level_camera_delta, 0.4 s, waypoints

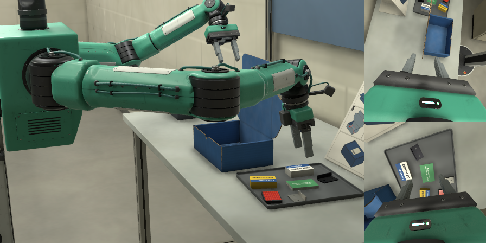R 308 490 1477, 18 98 4, 17 1 -99, 71. L 150 323 1969, 20 79 -58, -95 1 -32, 50. Base. Camera 602, -1 27 96, 100 3 0

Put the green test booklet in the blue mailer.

R496595493500501500502 L501500501 B500500500
